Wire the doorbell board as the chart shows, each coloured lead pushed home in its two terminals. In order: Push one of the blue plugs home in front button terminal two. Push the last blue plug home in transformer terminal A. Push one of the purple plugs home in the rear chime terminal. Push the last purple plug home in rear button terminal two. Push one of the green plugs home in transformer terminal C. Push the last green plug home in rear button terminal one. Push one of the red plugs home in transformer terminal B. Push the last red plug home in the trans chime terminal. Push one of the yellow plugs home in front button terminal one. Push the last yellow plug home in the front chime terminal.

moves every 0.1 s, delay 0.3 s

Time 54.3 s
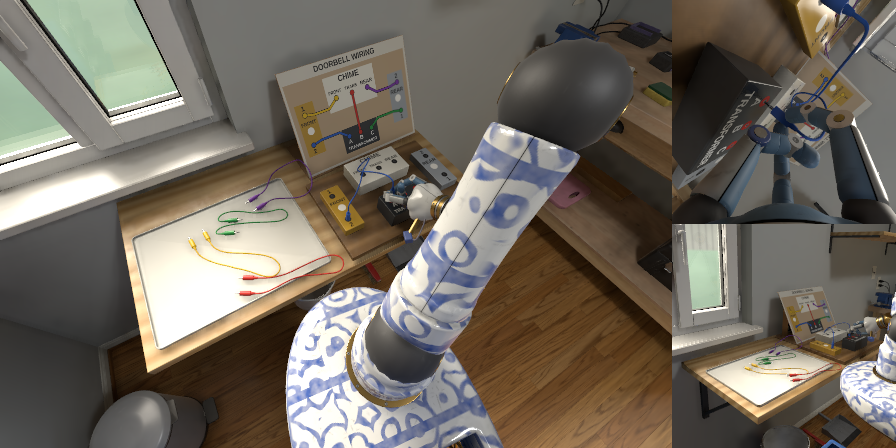C557 R539648374449550570463414535018t500528603i512504640m490501638e552540311

R501501498
R502501497
R502501497
R501501498
R501502499
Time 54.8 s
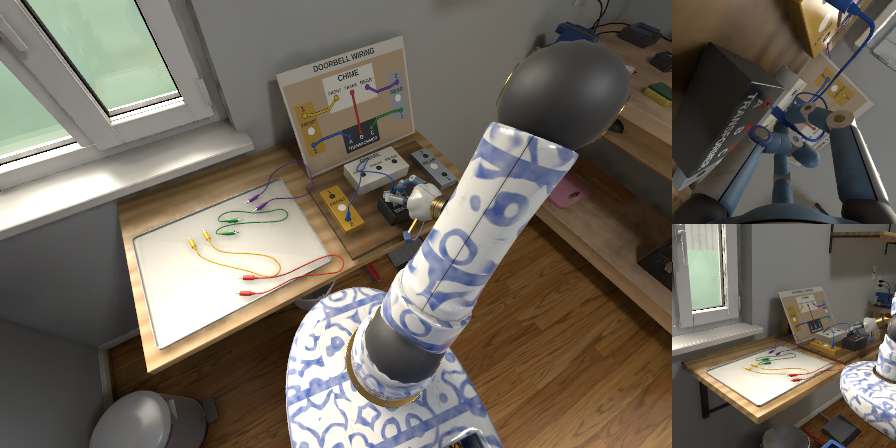C557 R540649373449550570463414535018t500528603i512504640m490501638e552540311

R501503499
R500503500e496503508
R500503500e491503512
Re493503509
hold
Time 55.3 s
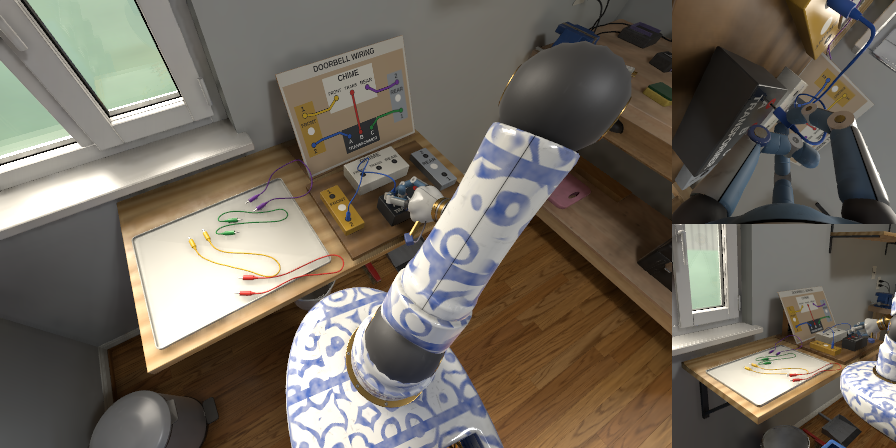C557 R540650373449550570463414534019t500528603i511506640m490503639e552541313

hold
hold
hold
hold
hold
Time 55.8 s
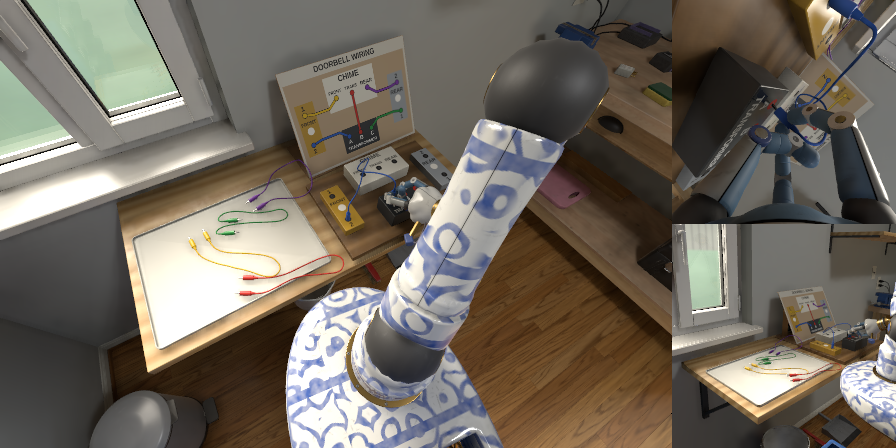C557 R540650373449550570463414534019t500528603i511507640m490503639e550541315

Rt500500499i508505498m492505498
Rm492506498
R499500500i509505498m492506498
Rt500500501i514508503m485509505
Rt500500501i509505506m490506506
Ri503501505m496503505
Rt500500499i499499504m500501504
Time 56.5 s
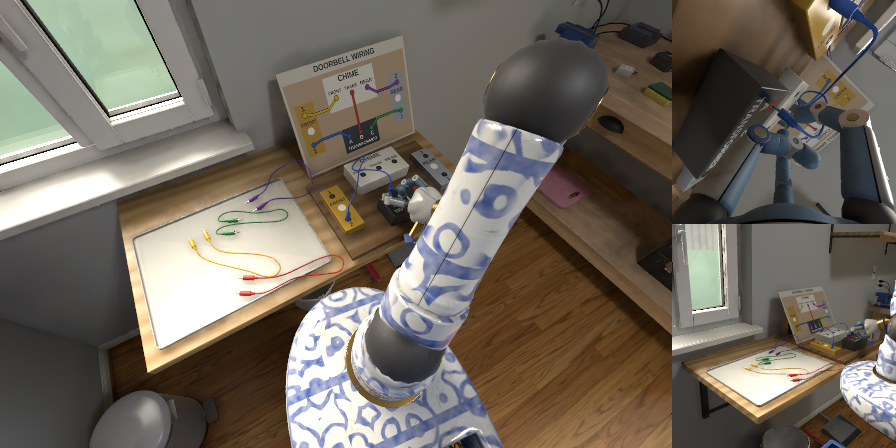C557 R540650373449550570463414535034t500528602i521513638m480510637e550541315

Rt500500498i500500503m500501504
Rm499501504
Ri501500502
Rt500500501
hold
